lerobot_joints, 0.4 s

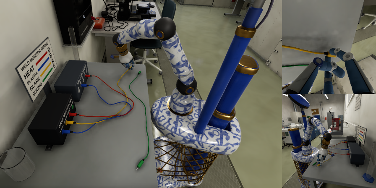R joints -25 25 -42 104 -9 59 100, 467 -162 37, -15 -38 -91, -31 -86 41, 19, tips 0 28 101, 12 3 148, -12 3 148. Torso joints 499. Base. Camera 131 776 650, 19 -74 -65, -95 -30 7
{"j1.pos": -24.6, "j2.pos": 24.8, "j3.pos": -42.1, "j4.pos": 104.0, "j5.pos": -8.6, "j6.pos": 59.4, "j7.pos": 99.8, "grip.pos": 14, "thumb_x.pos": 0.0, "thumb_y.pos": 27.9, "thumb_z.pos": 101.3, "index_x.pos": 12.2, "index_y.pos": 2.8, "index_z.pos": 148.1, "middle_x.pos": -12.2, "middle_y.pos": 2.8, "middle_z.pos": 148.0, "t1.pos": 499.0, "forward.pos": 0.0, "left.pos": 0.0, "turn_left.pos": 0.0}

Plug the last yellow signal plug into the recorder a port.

{"j1.pos": -26.5, "j2.pos": 23.0, "j3.pos": -41.8, "j4.pos": 105.1, "j5.pos": -10.1, "j6.pos": 59.3, "j7.pos": 99.1, "grip.pos": 3, "thumb_x.pos": 0.0, "thumb_y.pos": 27.9, "thumb_z.pos": 102.1, "index_x.pos": 0.5, "index_y.pos": 0.7, "index_z.pos": 143.3, "middle_x.pos": -0.7, "middle_y.pos": 0.5, "middle_z.pos": 142.9, "t1.pos": 499.0, "forward.pos": 0.1, "left.pos": 0.0, "turn_left.pos": 0.0}
